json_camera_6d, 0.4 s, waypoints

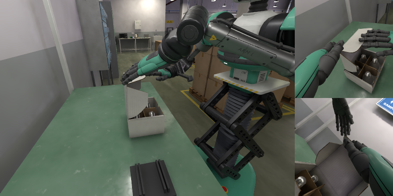R 10 -44 651, -65 76 -6, -39 -40 -83, 30, tips 55 104 74, 26 143 97, 5 153 102, -18 145 97, -40 123 84. L 24 -46 460, 13 66 74, 91 22 -35, 30, tips 55 -104 74, 27 -143 97, 4 -154 102, -18 -145 97, -40 -123 85. Base. Camera 422, -2 -90 -44
{"right": {"position": [0.010, -0.044, 0.651], "rotation": [0.654, 0.510, -0.559, -0.393, -0.403, -0.827], "gripper": 0.030, "thumb": [0.055, 0.104, 0.074], "index": [0.026, 0.143, 0.097], "middle": [0.005, 0.153, 0.102], "ring": [-0.018, 0.145, 0.097], "little": [-0.040, 0.123, 0.084]}, "left": {"position": [0.024, -0.046, 0.460], "rotation": [0.392, -0.722, 0.571, 0.911, 0.217, -0.351], "gripper": 0.030, "thumb": [0.055, -0.104, 0.074], "index": [0.027, -0.143, 0.097], "middle": [0.004, -0.154, 0.102], "ring": [-0.018, -0.145, 0.097], "little": [-0.040, -0.123, 0.085]}, "base": [0.000, 0.000, 0.000]}

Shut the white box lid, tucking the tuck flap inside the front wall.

{"right": {"position": [0.021, -0.009, 0.671], "rotation": [0.648, 0.512, -0.564, -0.407, -0.392, -0.825], "gripper": 0.028, "thumb": [0.055, 0.104, 0.074], "index": [0.026, 0.141, 0.100], "middle": [0.005, 0.151, 0.104], "ring": [-0.018, 0.145, 0.098], "little": [-0.040, 0.122, 0.086]}, "left": {"position": [-0.009, -0.056, 0.519], "rotation": [0.379, -0.762, 0.524, 0.894, 0.156, -0.420], "gripper": 0.029, "thumb": [0.055, -0.104, 0.074], "index": [0.027, -0.143, 0.097], "middle": [0.004, -0.154, 0.102], "ring": [-0.018, -0.145, 0.097], "little": [-0.040, -0.123, 0.085]}, "base": [0.000, 0.000, 0.000]}
